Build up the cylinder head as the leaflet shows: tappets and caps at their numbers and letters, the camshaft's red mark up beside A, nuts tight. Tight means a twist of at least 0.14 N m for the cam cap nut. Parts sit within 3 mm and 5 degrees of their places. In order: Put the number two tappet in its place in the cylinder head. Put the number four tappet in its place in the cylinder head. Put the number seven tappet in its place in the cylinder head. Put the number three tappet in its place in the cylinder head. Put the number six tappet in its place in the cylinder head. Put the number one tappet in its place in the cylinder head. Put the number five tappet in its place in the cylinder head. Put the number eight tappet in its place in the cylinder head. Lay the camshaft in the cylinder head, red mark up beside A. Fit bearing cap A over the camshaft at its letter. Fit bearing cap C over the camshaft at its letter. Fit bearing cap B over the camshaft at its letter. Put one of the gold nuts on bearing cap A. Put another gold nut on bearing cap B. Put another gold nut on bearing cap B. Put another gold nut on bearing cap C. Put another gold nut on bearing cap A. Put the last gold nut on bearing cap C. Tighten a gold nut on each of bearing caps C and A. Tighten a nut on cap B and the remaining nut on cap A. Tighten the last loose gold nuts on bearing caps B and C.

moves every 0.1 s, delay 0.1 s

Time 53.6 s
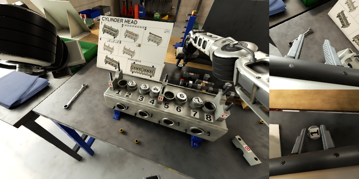C547 R571602403503594534600500491030e564540313 L445551325469565570591500541045e395495268 E491546

R497460498500493500500
R493449494500487500500
R487444489500481500500
R480445484500476501500
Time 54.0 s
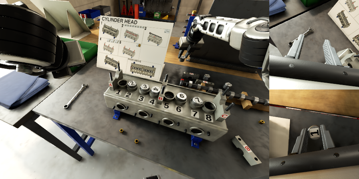C547 R568583401498594535600500508030e576525311 L445551325469565570591500541045e395495268 E491546

R472450478499473501500
R465457473499471500500
R459467468500469500500
R455475464500469500500
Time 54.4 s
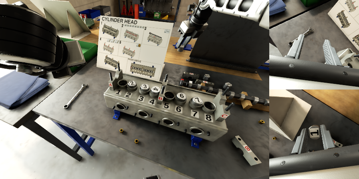C547 R557566392486594531590499543030e583516306 L445551325469565570591500541045e395495268 E491546

R453483461499469501500
R451490460499469500500
R450496459499471500500
R449500458499474501500e499495499
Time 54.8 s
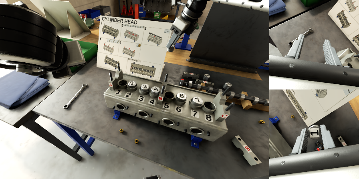C547 R534559373473594521559499581030e588511302 L445551325469565570591500541045e395495268 E491546

R449503458500478501500
R450505458500482500500
R450505458499489500500
R450506459
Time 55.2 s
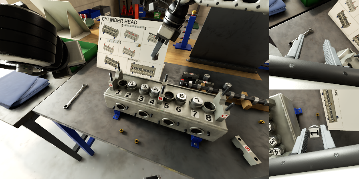C547 R515561358469594513537499593030e587509302 L445551325469565570591500541045e395495268 E491546

R450506459
R451507460e477488506
R455508463e475488506
R461510467e475492506
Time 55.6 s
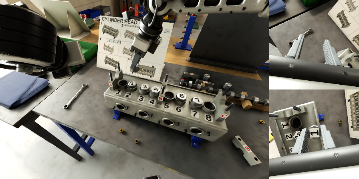C547 R492564339468594512536500593030e576505306 L445551325469565570591500541045e395495268 E491546

R474512478
R487513489
R496508496
hold
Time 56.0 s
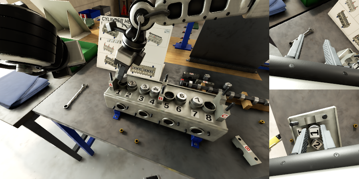C547 R485569333468594512536500593030e571504307 L445551325469565570591500541045e395495268 E491546

hold
hold
R499502500
R498505499
R499507499
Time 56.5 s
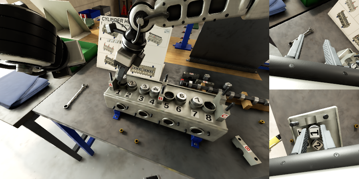C547 R485569332468594512536500593030e571504307 L445551325469565570591500541045e395495268 E491546

R500508500
R500509500
R500509500
R500508500
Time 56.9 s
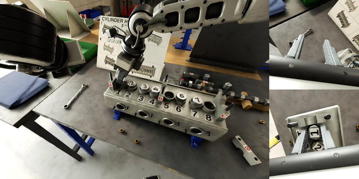C547 R484573332468594512536500593030e570506308 L445551325469565570591500541045e395495268 E491546

R500505500
R500503500
hold
hold
R500501500500500500515
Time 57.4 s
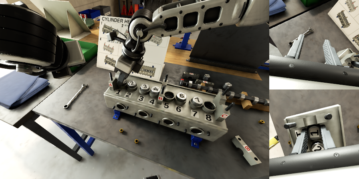C547 R484575332468594512536500593030e570507308 L445551325469565570591500541045e395495268 E491546

hold
hold
hold
R500495500
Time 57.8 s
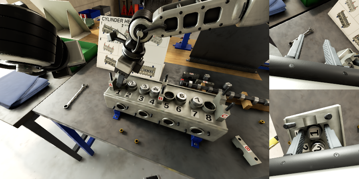C547 R484575332468594512536500593045e570507308 L445551325469565570591500541045e395495268 E491546

R501485500
R505477502
R512474505
R523477509
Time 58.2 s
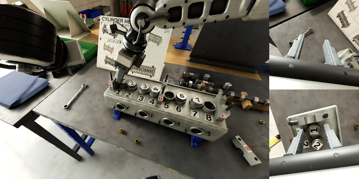C547 R486568333468594512536500593045e571505307 L445551325469565570591500541045e395495268 E491546

R536484513
R546493517e536504486
R552501519e537508484
R555507520e535512484
